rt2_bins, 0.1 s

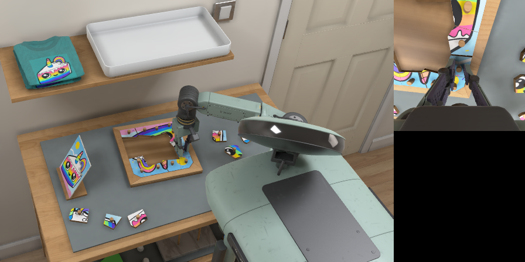R 661 21 48, 0 0 -100, 7 -100 0, 19. Base. Camera -505 615 1463, 62 -34 -71, -40 -91 9

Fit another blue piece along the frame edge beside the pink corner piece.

0 128 128 131 128 128 128 203 128 128 128
